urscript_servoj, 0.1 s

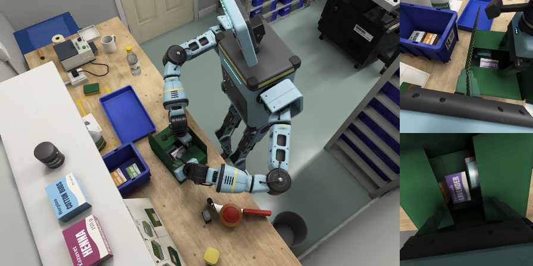R joints 111 -10 -115 71 111 -70 59, 428 106 106, 0 -1 -100, 27 -96 1, 110. L joints 79 61 -70 100 105 -56 -48, 511 239 178, 30 -64 -71, -95 -26 -17, 3. Torso joints 513. Base. Camera 599 754 1398, -19 -45 -87, -91 42 -2
servoj([1.9313, -0.1777, -1.9994, 1.2460, 1.9366, -1.2229, 1.0362]) # right
rq_move(0) # right
servoj([1.3794, 1.0729, -1.2132, 1.7474, 1.8346, -0.9738, -0.8461]) # left
rq_move(248) # left
set_torso([0.513])
set_base([0.000, 0.000, 0.0000])

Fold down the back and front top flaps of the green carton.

servoj([1.9305, -0.1770, -1.9992, 1.2466, 1.9354, -1.2182, 1.0370]) # right
servoj([1.3616, 1.1068, -1.2167, 1.8208, 1.7630, -0.9001, -0.8211]) # left
rq_move(255) # left
set_base([0.000, 0.000, 0.0003])
